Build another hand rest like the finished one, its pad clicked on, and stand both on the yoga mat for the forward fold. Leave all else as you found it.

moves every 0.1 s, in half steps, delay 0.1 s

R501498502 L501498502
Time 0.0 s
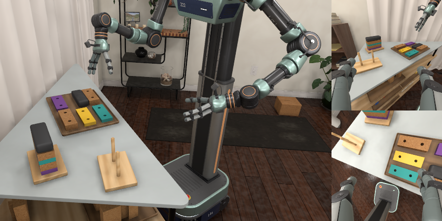C528 R427618562502592460425528560126t500425646i512574647m488574647e482593634 L527624492405529508510503599126t500575645i512426647m488426647e639566525

B501496496
B504487486
B509474472
B513461459
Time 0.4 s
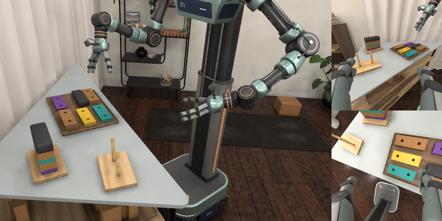C528 R425617566500592460426527562126t500425646i512574647m488574647e481593636 L522624494405529511512503599126t500575645i512426647m488426647e636566525

B516451448
B517443440
B518438434
B518436433
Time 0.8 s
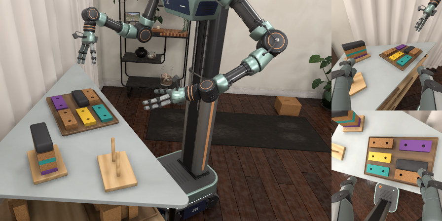C528 R399618601495592460437528573126t500425646i512574647m488574647e469593658 L485624514408529526528503596126t500575645i512426647m488426647e607566526

B517440436
B516444439
B514453448
B511464460
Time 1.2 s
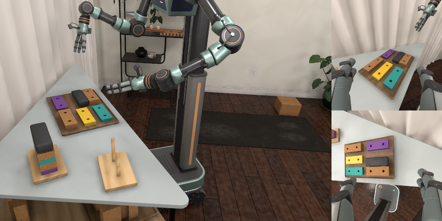C528 R380618645487591462451528583126t500425646i512574647m488574647e459593689 L448624544414529542545503589126t500575645i512426647m488426647e569566534

B508476473
B504488486
hold
hold
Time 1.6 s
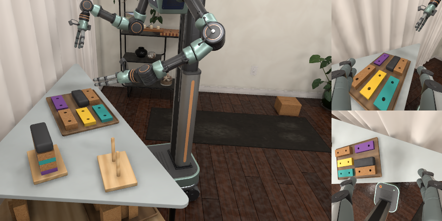C528 R375618663485591462457528586126t500425646i512574647m488574647e456593704 L436624558417529547551503586126t500575645i512426647m488426647e553565539

hold
hold
hold
hold
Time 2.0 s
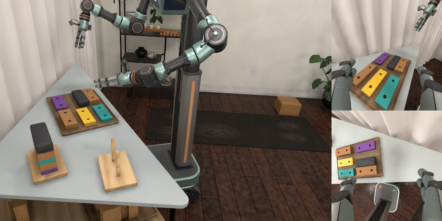C528 R376617660485592463457527586126t500425646i512574647m488574647e456593703 L437624555417529548551503586126t500575645i512426647m488426647e553566539

hold
hold
hold
R502492509502502501500 L487496501496502499500t500493500i500507500m500507500
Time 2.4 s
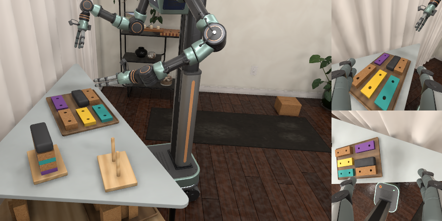C528 R376618661485592463457528586126t500425646i512574647m488574647e456593704 L437624556417529547550503586126t500575645i512426647m488426647e553566539

R501486521503502503500 L468492504492506498500t500488500i500512500m500512500
R499482529503502503500 L448486509486510496500t500489500i500511500m500511500
R499482533504504501500 L433484509483514493500t500491500i500511500m500511500
R500476537505506503500 L425484511482514491500t500493500i500511500m500511500
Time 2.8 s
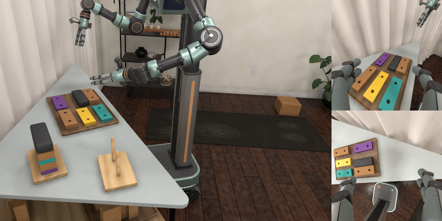C528 R375615665483592465458525587126t500425646i512574647m488574647e455592706 L429623557420534550555508583108t500563646i512438647m488438647e549569540

R501472542507506504500 L426486515483514487500t500494500i500511500m500511500
R502468546507506504500 L419486524483514485500t500494500i500511500m500511500
R502466548507506504500 L411484530482514483500t500494500i500511500m500511500
R504468549507506504500 L407484537482512481500t500493500i500509500m500509500
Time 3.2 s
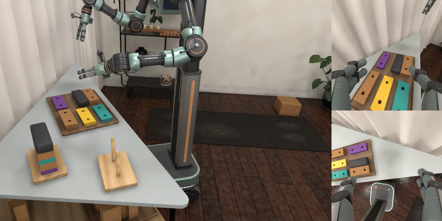C528 R375609674479593471461520590126t500425646i512574647m488574647e454591713 L412620561429547553564512575087t500556646i512451647m488451647e534580544

R504468549507506504500 L404482541481514478500t500492500i500504500m500504500
R504466547507506504500 L405484547481514476500t500491500i500503500m500503500
R507466545509506505500 L403484553480514476500t500502500i500501500m500501500
R507464545509508505500 L403482559478514473500t500493499i500510499m500510499
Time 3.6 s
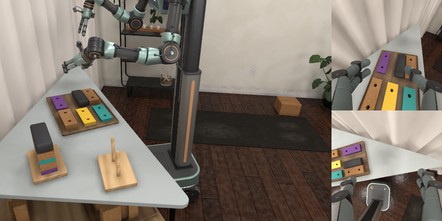C528 R375602683475594477465513593126t500425646i512574647m488574647e453589724 L392618569443563553573510567072t500546646i512458647m488458647e506590557

R509464544507508504500 L405480560477514471500t500499500i500501500m500501500
R510466540507506504500 L414482560477512471500t500496500
R511468538507506504500 L419482561474512472500t500498500
R509468536507506504500 L434482555474512474500
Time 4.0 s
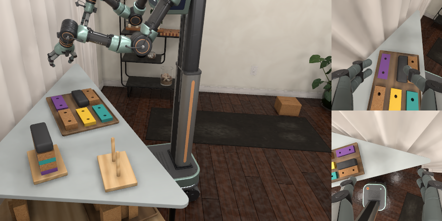C528 R377596692471594484469507595126t500425646i512574647m488574647e452584734 L373615582463581546581504559067t500544646i512460647m488460647e474586573

R510470532507506504500 L446484546473510476500
R510474525505504503500 L459484539473506478500
R508480517504502501500 L471486532474504483500
R507484514504502501500 L480488521480504489500
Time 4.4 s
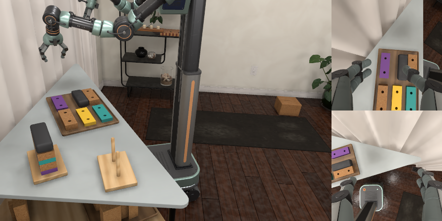C528 R378590699468594489473502596126t500425646i512574647m488574647e451578744 L362612591480593532585500553067t500543646i512459647m488459647e453571585

R505488512503502503500 L487494509489502493500
R505492505 L496498501
hold
L504498499
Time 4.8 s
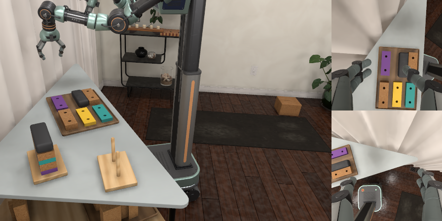C528 R378589701467594491474500596126t500425646i512574647m488574647e451576748 L359611594485596525586500551067t500543646i512459647m488459647e447564588

hold
hold
R504498501
hold
L505496497
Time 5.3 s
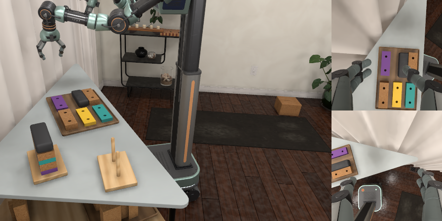C528 R378589701467594491474500596126t500425646i512574647m488574647e451575748 L359611594485596525586500551067t500543646i512459647m488459647e447564588

hold
hold
hold
hold
R502502499 L502504499
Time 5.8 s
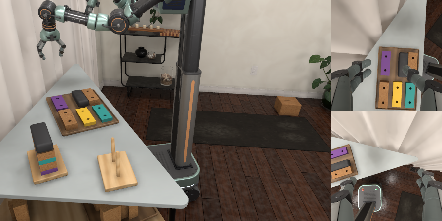C528 R378589701467594491474500596126t500425646i512574647m488574647e451575748 L359611594485596525586500551067t500543646i512459647m488459647e447564588

R502512499e496520491 L502514499e496512499
R504524499e496532493 L504524499e496526499
R504536499e495542495 L504534499e498538499
R502542499e498546493 L502542499e498540499
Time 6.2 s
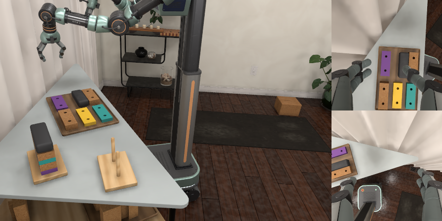C528 R378592701467594491474500596126t500425646i512574647m488574647e451579748 L359614593485596525586500551067t500543646i512459647m488459647e447567588

R502552501e502552492 L502554499e499542498
R502550501e502550492 L502552499e499542498
R504544499e500548494 L504544499e498540499
R504538499e498546493 L504538499e498538499
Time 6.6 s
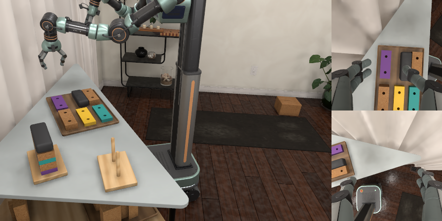C528 R378602701467594491474500596126t500425646i512574647m488574647e452588748 L359625594485596525586500551067t500543646i512459647m488459647e447576588

R504540499e498546493 L504540499e496538499
R502544499e498548493 L502542499e497540497
R502542499e498548493 L502542499e497540497
R502540499e495546495 L502540499e496540499
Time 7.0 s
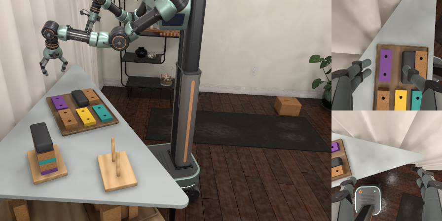C528 R378612701467594491474500596126t500425646i512574647m488574647e452597748 L359634594485596525586500551067t500543646i512459647m488459647e447585588

R502538499e495544495 L502540499e496540499
R502540501e497546495 L502540499e496540499
R504540501e497546495 L504542499e498540499
R504540499e497546495 L504540499e498540499
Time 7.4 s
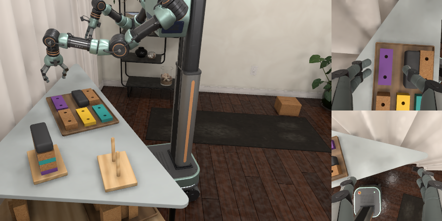C528 R378621701467594491474500596126t500425646i512574647m488574647e452606748 L359643594485596525586500551067t500543646i512459647m488459647e447595588

R504542499e498546493 L502542499e498540499
R502542499e498548493 L502542499e496540499
R502544501e498548493 L502544499e496542499
R502540501e495546495 L502540499e498542499
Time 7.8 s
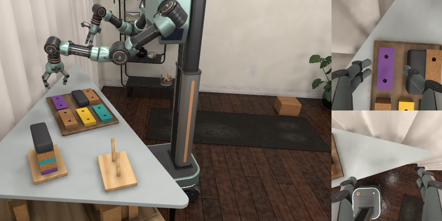C528 R378630701467594491474500596126t500425646i512574647m488574647e452616748 L359652594485596525586500551067t500543646i512459647m488459647e447604588

R502538499e495546495 L502538499e498540499
R502532499e493544496 L504534499e496540499
R504524499e491536495 L504526499e496534499
R504514501e493524496 L502514499e496520499
